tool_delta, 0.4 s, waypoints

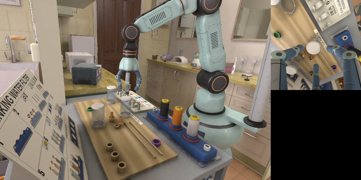R -21 223 695, 1 100 0, 84 -1 -55, 70, tips 0 -47 147, 35 20 146, -36 21 146. Base. Camera 382, 2 31 95, 100 -6 0

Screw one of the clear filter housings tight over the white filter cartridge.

R497493519501500480499t500504500i502501500m498501500 B500500500
